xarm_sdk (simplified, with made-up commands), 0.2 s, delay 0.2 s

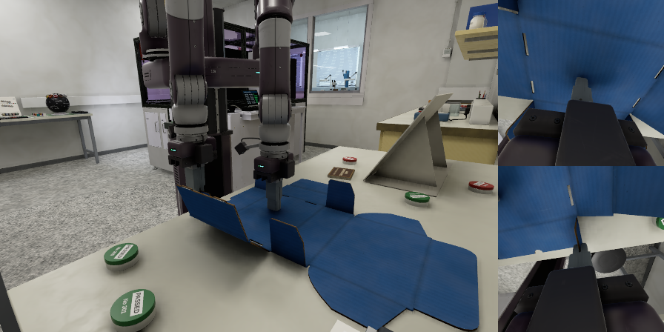R 303 -243 65, 0 0 -100, 24 -97 0, 2. L 386 -82 20, 0 1 -100, 23 -97 -1, 0. Base. Camera 809 -464 283, -77 57 -28, 59 80 -2
right.set_servo_cartesian([303.4, -242.7, 65.1, 179.9, 0.2, 13.8])
right.set_gripper_position(18)
left.set_servo_cartesian([385.7, -81.6, 20.0, -179.6, 0.0, 13.6])
left.set_gripper_position(0)
base.move(0.0, 0.0, 0.0)

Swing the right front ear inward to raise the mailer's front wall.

right.set_servo_cartesian([307.6, -241.8, 67.1, 180.0, 0.2, 13.8])
right.set_gripper_position(27)
left.set_servo_cartesian([385.7, -81.6, 11.9, -179.6, 0.0, 13.6])
base.move(0.2, -0.1, 0.0)
